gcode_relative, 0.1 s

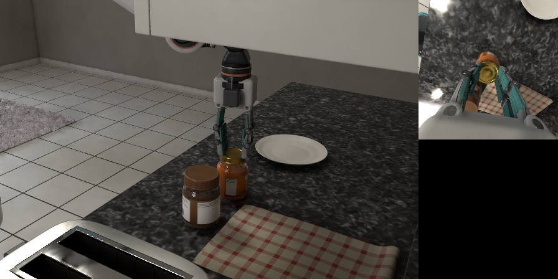R 727 -310 126, 2 -1 -100, 86 -51 2, 43. Camera 438 -1158 533, 24 88 -40, 97 -25 2

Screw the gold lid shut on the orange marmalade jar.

G91 G1 X0.1 Y-0.3 Z-1.2 A0.0 B0.0 C-3.3 S39.7
